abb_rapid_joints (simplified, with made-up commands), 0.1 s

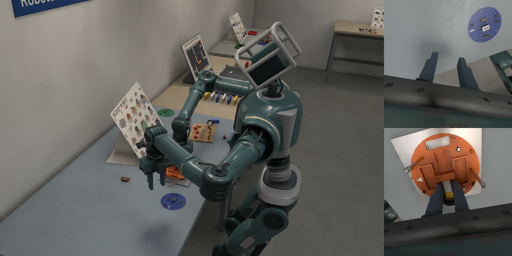R joints 96 1 -112 92 -84 69 -2, 388 55 895, 0 -2 -100, 100 1 0, 19. L joints 118 83 -112 118 -84 94 -2, 358 379 1022, -1 0 -100, -60 -80 1, 37. Torso joints 414. Base. Camera -77 1322 1819, 27 -84 -48, -94 -33 4
T_ROB_R: MoveAbsJ [96.0,1.3,-112.2,91.7,-84.1,69.3,-2.4], v10, fine, tool0;
T_ROB_R: g_MoveTo 19.2;
T_ROB_L: MoveAbsJ [118.1,83.2,-111.8,118.5,-83.9,94.1,-2.2], v10, fine, tool0;
T_ROB_L: g_MoveTo 37.2;
Set_torso [413.7];
Set_base [0.0,0.0,0.0];

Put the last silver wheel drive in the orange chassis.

T_ROB_R: MoveAbsJ [97.1,1.7,-111.2,92.3,-83.2,70.2,-2.5], v50, fine, tool0;
Set_base [-0.2,0.1,0.0];
